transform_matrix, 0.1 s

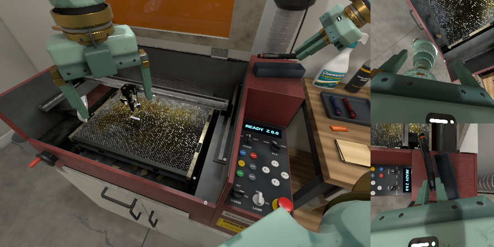R 432 -576 1172, 46 30 -84, 81 -53 25, 16. L 411 -25 1192, 0 0 -100, 0 -100 0, 110. Camera 131 -35 1394, 62 -30 -73, -43 -90 0
right matrix: 0.372 0.808 0.457 0.432 0.789 -0.535 0.302 -0.576 0.489 0.248 -0.836 1.172; gripper: 0.016
left matrix: 1.000 0.000 0.000 0.411 0.000 -1.000 0.000 -0.025 0.000 0.000 -1.000 1.192; gripper: 0.110

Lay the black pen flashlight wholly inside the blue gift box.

right matrix: 0.329 0.833 0.444 0.433 0.813 -0.489 0.317 -0.628 0.481 0.257 -0.838 1.175; gripper: 0.000
left matrix: 1.000 0.001 0.000 0.411 0.001 -1.000 0.000 -0.025 0.000 0.000 -1.000 1.192
